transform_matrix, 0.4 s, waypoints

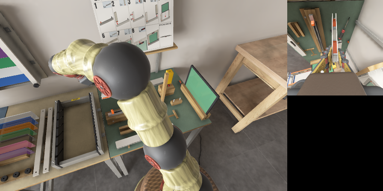R 645 187 278, 24 -55 -80, 97 6 25, 18. Base. Head -19 52. Camera 50 171 867, 58 -20 -79, -32 -95 0
matrix: 0.090 0.966 0.244 0.645 0.836 0.060 -0.546 0.187 -0.542 0.253 -0.802 0.278; gripper: 0.018
base: 0.000 0.000 0.000
head: -0.330 0.900

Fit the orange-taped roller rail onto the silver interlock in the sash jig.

matrix: -0.018 1.000 -0.016 0.578 0.671 0.000 -0.741 0.217 -0.741 -0.024 -0.671 0.301; gripper: 0.000
